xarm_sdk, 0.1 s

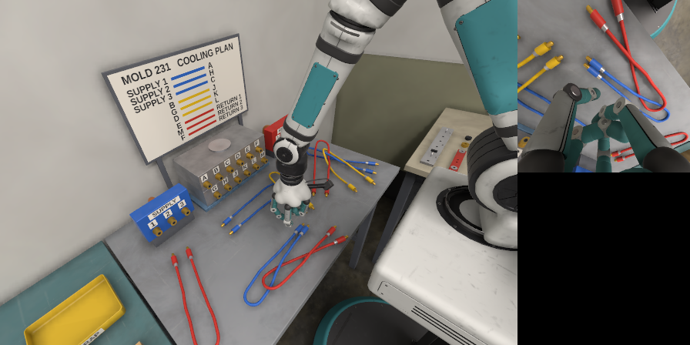R 428 77 109, 0 0 -100, 20 98 0, 29, tips 0 -22 147, -13 4 120, 13 18 147, -13 18 147, 20 7 92. Base. Camera 140 459 678, 57 -53 -63, -73 -68 -9
arm.set_servo_cartesian([428.4, 76.8, 109.3, -179.7, 0.1, 168.5])
arm.set_gripper_position(156)
arm.move_thumb(0.0, -22.2, 147.0)
arm.move_index(-13.4, 4.3, 119.5)
arm.move_middle(13.3, 18.4, 147.0)
arm.move_ring(-13.3, 18.4, 146.9)
arm.move_little(19.8, 7.2, 92.0)
base.move(0.0, 0.0, 0.0)

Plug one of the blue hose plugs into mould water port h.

arm.set_servo_cartesian([431.4, 77.7, 111.4, -179.8, 0.1, 168.5])
arm.set_gripper_position(154)
arm.move_thumb(0.0, -22.4, 147.1)
arm.move_index(-15.2, 4.9, 116.9)
arm.move_middle(13.1, 18.3, 147.0)
arm.move_ring(-13.1, 18.3, 147.0)
arm.move_little(20.2, 6.8, 93.8)
base.move(0.0, -0.3, 0.0)
